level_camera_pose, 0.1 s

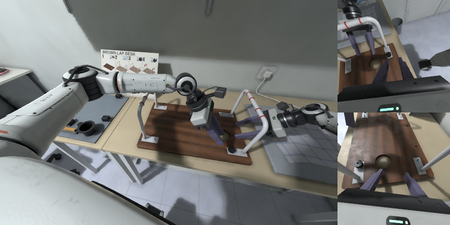R 363 473 354, -61 74 28, 42 0 91, 80. L 204 381 248, 59 77 -25, -37 -1 -93, 37. Base. Head 22 45. Camera 502, 0 70 71, 100 0 0
R591618339439574528542500591080 L551595312559577475463499407037 B500500500 E500500

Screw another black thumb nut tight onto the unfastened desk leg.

R591620338439574528542500591080 L538589312560577478468498405037
